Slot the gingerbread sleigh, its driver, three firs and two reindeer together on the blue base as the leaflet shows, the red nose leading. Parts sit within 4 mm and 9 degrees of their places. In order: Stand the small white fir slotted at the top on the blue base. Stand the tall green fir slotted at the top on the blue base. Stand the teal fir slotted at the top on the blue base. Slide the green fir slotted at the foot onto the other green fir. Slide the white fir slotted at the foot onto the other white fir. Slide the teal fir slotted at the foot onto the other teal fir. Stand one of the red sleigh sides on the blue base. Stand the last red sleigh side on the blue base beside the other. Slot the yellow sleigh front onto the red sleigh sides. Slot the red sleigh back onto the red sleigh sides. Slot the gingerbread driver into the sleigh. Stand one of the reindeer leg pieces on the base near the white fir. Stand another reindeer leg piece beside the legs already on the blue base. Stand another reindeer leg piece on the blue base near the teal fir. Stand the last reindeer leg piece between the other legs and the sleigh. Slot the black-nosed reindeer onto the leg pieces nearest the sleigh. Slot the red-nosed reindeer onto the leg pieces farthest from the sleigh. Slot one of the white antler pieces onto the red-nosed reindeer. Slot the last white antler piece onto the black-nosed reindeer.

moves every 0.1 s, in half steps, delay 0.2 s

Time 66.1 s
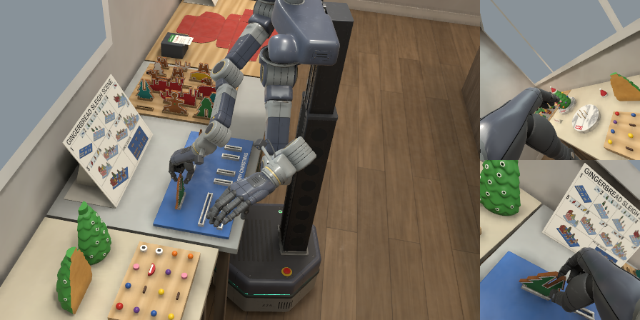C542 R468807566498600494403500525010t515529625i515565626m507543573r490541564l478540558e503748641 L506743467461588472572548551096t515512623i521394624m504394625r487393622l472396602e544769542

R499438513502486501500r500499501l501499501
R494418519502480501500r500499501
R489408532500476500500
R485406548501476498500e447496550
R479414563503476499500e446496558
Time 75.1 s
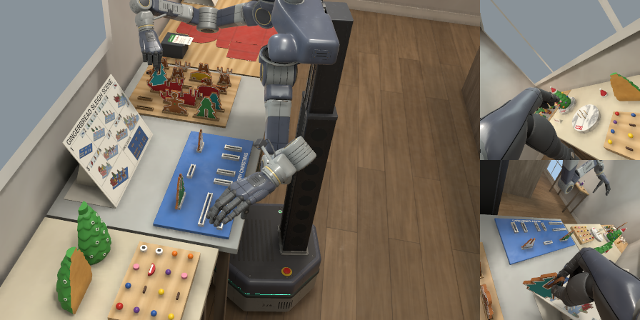C542 R438764668500600496547497412000t515537625i516555627m507544568r490541561l478540555e481741731 L506743467461588472572548551096t515512623i521394624m504394625r487393622l472396602e544768542

R553502407497470501500e475502449
R553504407496472498500e476502443
R553506407496472498500e476500436
R551510406496472498500e478498433
R550516408497472501500
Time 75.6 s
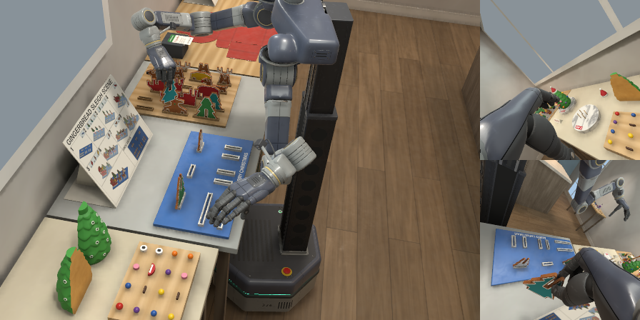C542 R453765639502600494571495430000t515537625i516555627m507544568r490541561l478540555e474741717 L506743467461588472572548551096t515512623i521394624m504394625r487393622l472396602e544768542

R552522409497472501500
R551530411496472498500
R548536414496472498500
R546548419498472499500
R543560427498472499500e506502421
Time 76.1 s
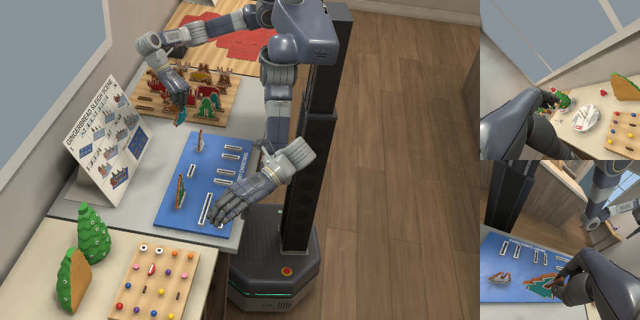C542 R465772616504600493586493449000t515537625i516555627m507544568r490541561l478540555e471741695 L506743467461588472572548551096t515512623i521394624m504394625r487393622l472396602e544769542

R536576439496472498500e512504427
R526586452496472500500
R518590471497474501500
R510586487498478499500
R505568498498486499500
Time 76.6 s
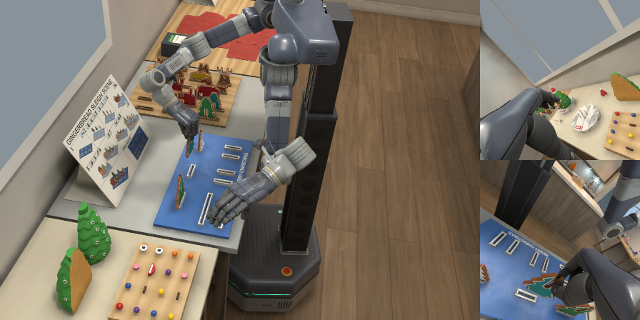C542 R473793600507600493596491474000t515537625i516555627m507544568r490541561l478540555e475744676 L506743467461588472572548551096t515512623i521394624m504394625r487393622l472396602e544768542

R504544502
R501520503499500502500
R501504503
hold
hold
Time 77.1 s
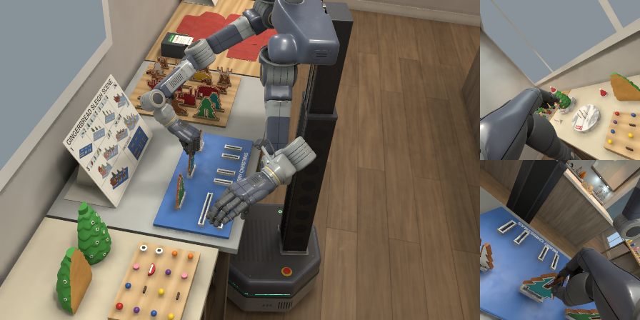C542 R474804599508599493598491480000t515537625i516555627m507544568r490541561l478540555e478746671 L506743467461588472572548551096t515512623i521394624m504394625r487393622l472396602e544768542

R503504503
R503510503498502499500
R503512503
R501512503t501506499
R502508505
R503504508502500501500
